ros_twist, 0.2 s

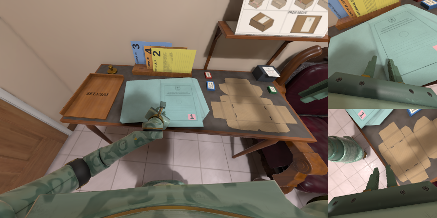R 377 -500 295, 13 23 -97, 87 -50 0, 19. L 493 -4 73, 80 -16 -58, -44 -80 -39, 31. Base. Head -3 54. Camera 151 -4 572, 58 -3 -81, -5 -100 0

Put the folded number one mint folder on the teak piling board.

right_twist: {linear: {x: 0.000, y: 0.000, z: 0.000}, angular: {x: 0.00, y: 0.00, z: 0.00}}
right_gripper: {position: 0.019}
left_twist: {linear: {x: -0.098, y: -0.005, z: 0.017}, angular: {x: 1.00, y: -0.47, z: -0.03}}
left_gripper: {position: 0.041}
cmd_vel: {linear: {x: 0.000, y: 0.000}, angular: {z: 0.00}}
head: {pan: 0.00, tilt: 0.00}
